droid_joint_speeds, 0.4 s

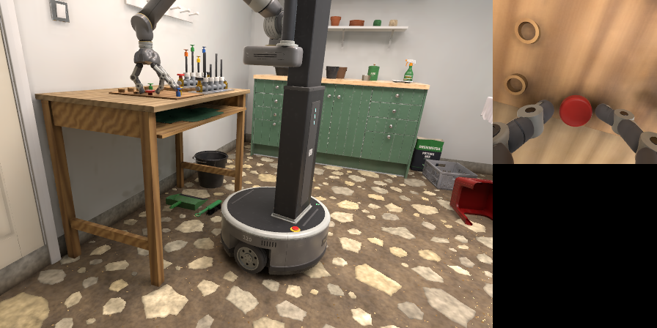R joints -61 51 -27 90 15 56 157, 502 402 875, -3 -2 -100, -87 -49 3, 52, tips 0 -39 176, 30 122 160, 0 37 178, -30 124 157. Torso joints 802. Base. Camera -606 1357 999, 48 -81 -32, -85 -52 5

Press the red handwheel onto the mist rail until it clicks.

[0.00, 0.00, 0.00, 0.00, 0.00, 0.00, 0.00, 0.72, 0.000, 0.019, 0.000, 0.000, -0.003, 0.003, 0.000, -0.022, 0.000, 0.000, 0.000, 0.000, 0.000, 0.000, 0.000, 0.000]
